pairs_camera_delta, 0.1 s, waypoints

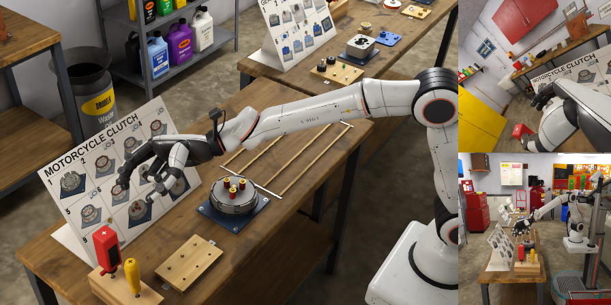R -207 81 1188, -56 76 -33, -77 -33 55, 70, tips 21 20 177, 33 112 178, 9 112 178, -14 57 94, -30 56 84. Base. Camera 1108, 0 -76 -65

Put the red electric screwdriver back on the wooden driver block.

position x=+5 y=-10 z=+0 rotation rx=+0.4 ry=-0.2 rz=-0.4 grip=+1 thumb thumb_x=+0 thumb_y=+0 thumb_z=+0 index index_x=+0 index_y=+0 index_z=+0 middle middle_x=+0 middle_y=+0 middle_z=+0 ring ring_x=+0 ring_y=+0 ring_z=+0 little little_x=+0 little_y=+0 little_z=+1 | base forward=+0 left=+0 turn_left=+0.0
